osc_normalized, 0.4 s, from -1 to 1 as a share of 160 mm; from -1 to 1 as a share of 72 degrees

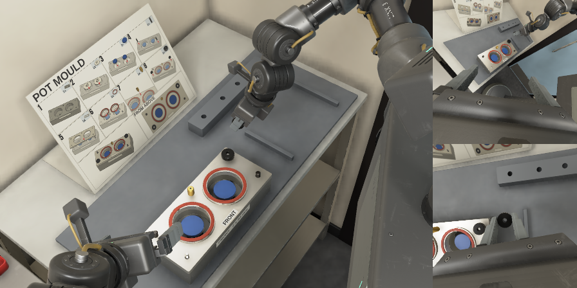R 419 -474 954, 36 -11 -93, -27 -96 0, 30. L 459 35 1233, -4 -75 -66, -92 -24 32, 110. Base. Camera 223 426 2001, 17 -61 -78, -97 -26 -1

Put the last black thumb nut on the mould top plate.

[0.041, 0.427, -0.001, -0.002, 0.001, 0.222, 0.98, 0.000, 0.000, 0.000, 0.000, 0.000, 0.000, -1.00, 0.000, 0.000, 0.000]
